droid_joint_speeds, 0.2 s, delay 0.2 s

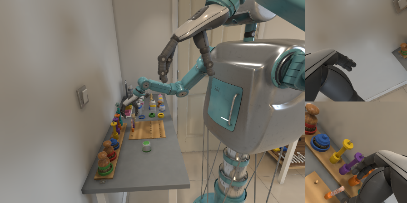R joints 23 36 -9 101 31 -76 15, 516 -347 126, 0 0 -100, 100 -1 0, 54, tips 15 12 124, 24 81 126, 6 81 125. L joints 108 53 -56 121 86 -110 63, 396 231 492, 0 0 -100, -100 0 0, 96, tips 15 12 123, 21 -106 124, 4 -106 125. Torso joints 412. Base. Camera 550 569 570, -18 -91 -37, -98 22 -5

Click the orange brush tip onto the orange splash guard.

[-0.01, 0.00, 0.00, 0.00, 0.00, 0.01, 0.00, 0.44, 0.000, 0.000, 0.000, 0.000, 0.000, 0.000, 0.000, 0.000, 0.000, 0.00, 0.00, 0.00, 0.00, 0.00, 0.00, 0.00, 0.00, 0.000, 0.000, 0.000, 0.000, 0.000, 0.000, 0.000, 0.000, 0.000, 0.000, 0.000, 0.000, 0.00]
